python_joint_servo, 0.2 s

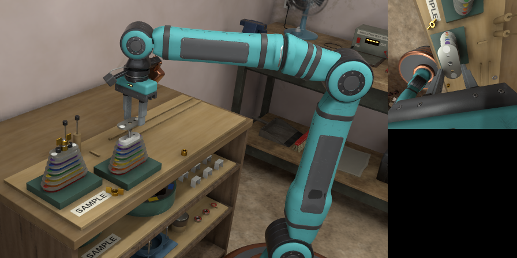R joints -39 -8 99 0 89 123, 462 327 183, 0 0 -100, 99 10 0, 40. Camera -362 1136 772, 53 -71 -47, -76 -64 10
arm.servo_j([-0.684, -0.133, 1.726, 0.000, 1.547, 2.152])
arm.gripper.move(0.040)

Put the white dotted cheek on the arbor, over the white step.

arm.servo_j([-0.684, -0.134, 1.739, 0.000, 1.535, 2.152])
arm.gripper.move(0.032)
